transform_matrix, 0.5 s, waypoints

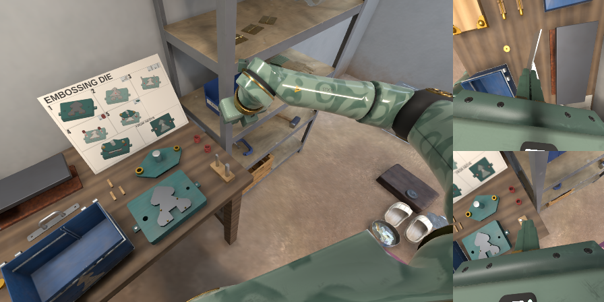R 509 -198 1086, 50 3 -87, 6 -100 0, 0. L 464 508 1046, 1 11 -99, 100 -6 0, 1. Base. Camera 101 -25 1499, 58 -21 -78, -34 -94 0
right matrix: 0.864 0.062 0.499 0.509 0.055 -0.998 0.030 -0.198 0.500 0.002 -0.866 1.086; gripper: 0.000
left matrix: 0.059 0.998 0.008 0.464 0.992 -0.059 0.113 0.508 0.113 0.002 -0.994 1.046; gripper: 0.001
base: 0.000 0.000 0.000

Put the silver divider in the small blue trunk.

right matrix: 0.864 0.062 0.500 0.508 0.054 -0.998 0.030 -0.198 0.500 0.001 -0.866 1.086
left matrix: 0.583 0.810 0.063 0.421 0.806 -0.587 0.082 0.392 0.103 0.003 -0.995 1.032; gripper: 0.000
